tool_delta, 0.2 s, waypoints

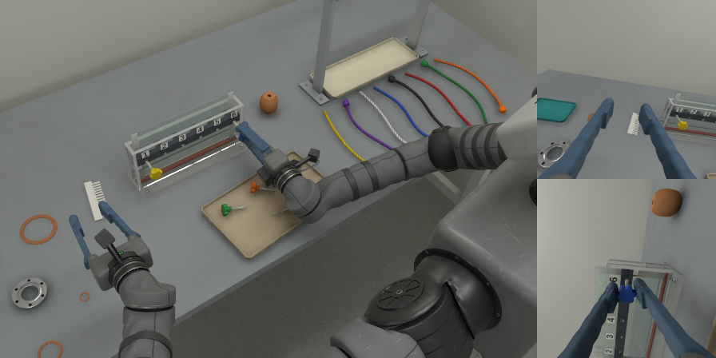R -10 1022 982, -58 0 81, 21 97 15, 24. L -294 913 642, -57 17 81, 82 0 57, 42. Camera 1118, 4 77 63, 100 -5 0

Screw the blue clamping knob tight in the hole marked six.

R498500500500500504510 L500500500
